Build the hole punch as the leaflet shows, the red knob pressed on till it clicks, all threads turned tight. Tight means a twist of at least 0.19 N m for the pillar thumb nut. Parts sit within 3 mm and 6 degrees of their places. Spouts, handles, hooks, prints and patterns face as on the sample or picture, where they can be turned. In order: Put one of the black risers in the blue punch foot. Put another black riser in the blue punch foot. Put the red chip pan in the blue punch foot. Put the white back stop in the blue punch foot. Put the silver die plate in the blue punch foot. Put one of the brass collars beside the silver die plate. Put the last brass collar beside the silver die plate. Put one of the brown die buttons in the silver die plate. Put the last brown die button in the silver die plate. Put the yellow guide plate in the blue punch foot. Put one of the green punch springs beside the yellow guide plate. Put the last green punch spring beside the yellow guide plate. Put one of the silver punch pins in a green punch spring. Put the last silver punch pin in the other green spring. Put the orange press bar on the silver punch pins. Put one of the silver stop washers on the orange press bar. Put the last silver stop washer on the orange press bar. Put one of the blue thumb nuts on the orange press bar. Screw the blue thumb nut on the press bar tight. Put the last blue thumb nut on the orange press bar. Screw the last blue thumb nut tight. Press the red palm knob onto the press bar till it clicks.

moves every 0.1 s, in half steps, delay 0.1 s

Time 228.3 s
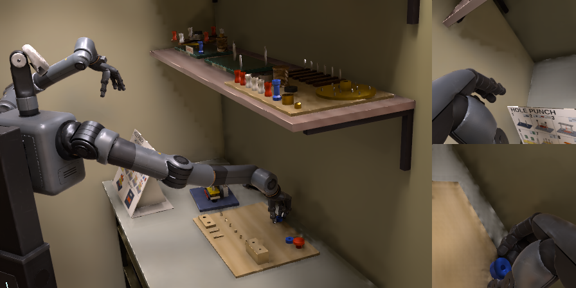C519 R545730696498600500563501577035t517521624i526573624m506573624r487540567e460651634 L385613775500600499451499413096t517513622i529394623m506393625r482393621e292606762

Ri500495500
Rt500505500i500495500m500495500
Rt500505500i500496500
Ri500495500m500495500
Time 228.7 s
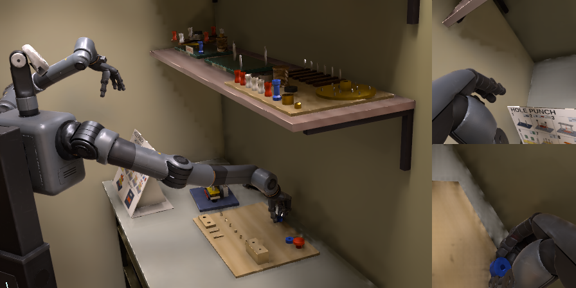C519 R545729695498600500563501577026t517526624i525568625m506568624r487540567e460651634 L385613775500600499451499413096t517513622i529394623m506393625r482393621e292606762

Rt500500499i500498500m500501500
Rt500506498m500498499
Rt500510497i500498499m500497498r500500497
Rt501513497i500497499m500495498
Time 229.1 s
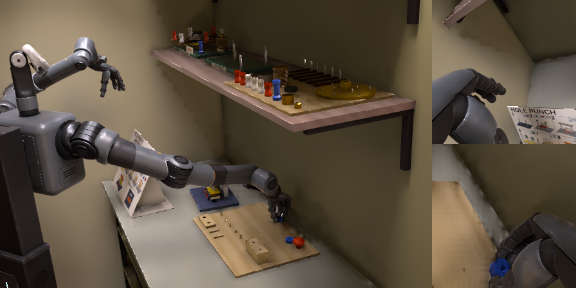C519 R545729695498600500563501577023t517526624i525565625m506566624r487540567e460651634 L385613775500600499451499413096t517513622i529394623m506393625r482393621e292606762

R499496502i500496499r500500497
R497484503r500500497
R490470509500496500500r500500497
R479458520500492500500r500500497
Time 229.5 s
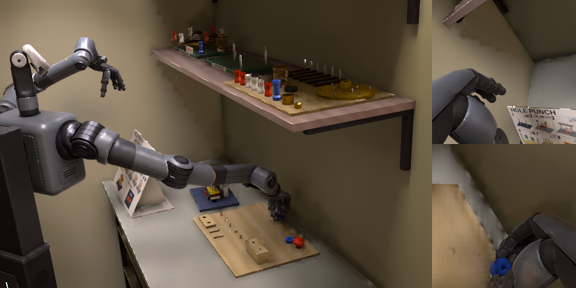C519 R545727696498600500563502578021t517528623i525566625m506567624r487540563e460650632 L385613775500600499451499413096t517513622i529394623m506393625r482393621e292606762

R466450538502486501500
R450452555502478501500r500500497e508478480
R438458568500474500500
R433464572500472500500
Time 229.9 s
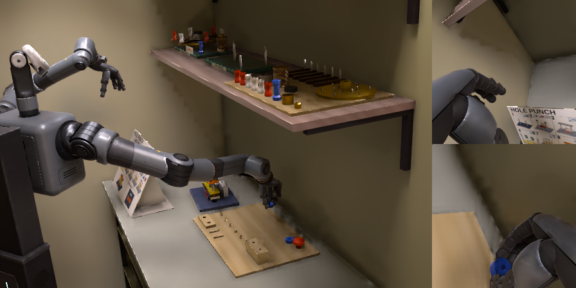C519 R536717705498600500552501585021t517528623i525566625m506567624r487540559e461646627 L385613775500600499451499413096t517513622i529394623m506393625r482393621e292606762

R433466572500472500500t502510498r500501498
R432466574500472500500
R431468576499470502500
R433468572499470502500t501508498r500502499
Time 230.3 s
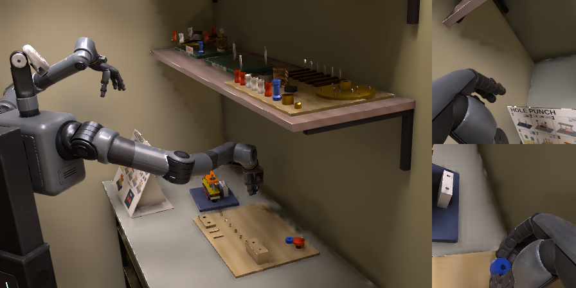C519 R521710722498600499532501595021t517528623i525566625m506566624r487541557e462645628 L385613775500600499451499413096t517513622i529394623m506393625r482393621e292606762

R433466572502472501500t500507499i500497499m500496499
R430468573502472501500r500501500
R433468572500472500500
R432466574499472502500
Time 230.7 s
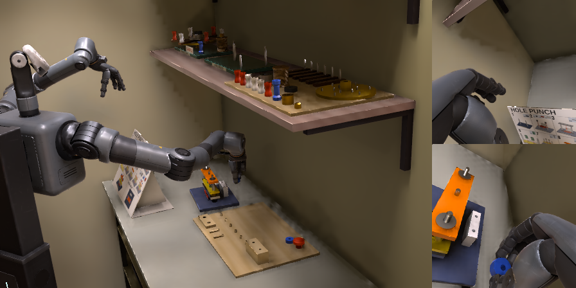C519 R505703738498600499511501599022t517528624i525566624m506567624r486543556e462645635 L385613775500600500451499413096t517513622i529394623m506393625r482393621e292606762

R432466574499472502500e497492555
R432468574500472500500e496490559
R432468574502472501500
R432470574502470501500
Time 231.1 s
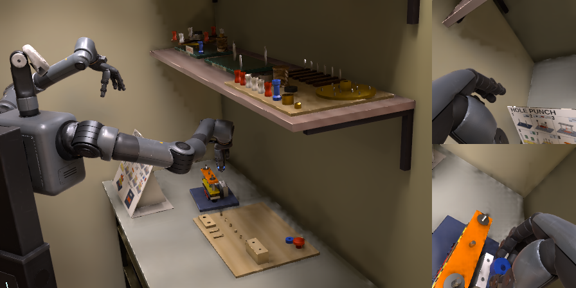C519 R490695754498600499489501599022t517528624i525566624m506567625r486543557e462644647 L385613775500600500451499413096t517513622i529394623m506393625r482393621e292606762

R437478567500472500500
R444490560500478500500
R459504544500484500500
R477516525500490500500
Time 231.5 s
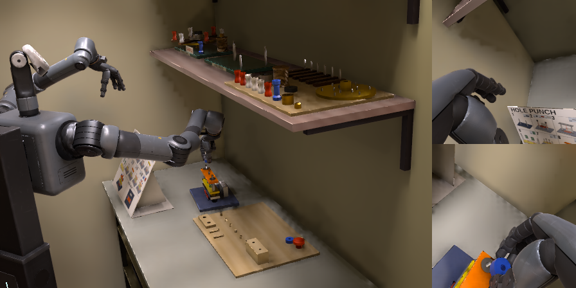C519 R477692769498600498470501595022t517528624i525566624m506567625r486543557e458643662 L385613775500600499451499413096t517513622i529394623m506393625r482393621e292606762

R492516510
hold
R501502498
hold
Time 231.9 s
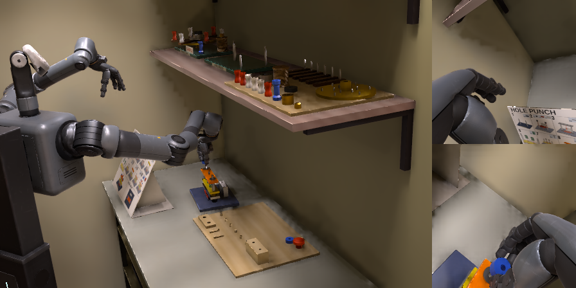C519 R475694771498600498467501594022t517528624i525566624m506567625r486543557e456643666 L385613775500600499451499413096t517513622i529394623m506393625r482393621e292606762

hold
R500506500501500498500
R503512499503500497500
R501512498
